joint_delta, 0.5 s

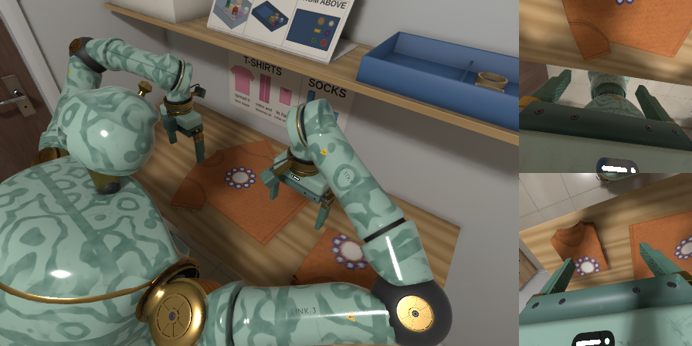R joints 139 55 -84 118 -110 139 -163, 412 -236 273, 0 0 -100, 0 100 0, 110. L joints 149 36 -96 120 164 -110 117, 394 121 252, 0 0 -100, 0 -100 0, 110. Torso joints 168. Base. Camera 50 -423 732, 57 46 -67, 66 -75 4

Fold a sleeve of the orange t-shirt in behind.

R477473494465481486559486 L461514506470481466419486 B500500500
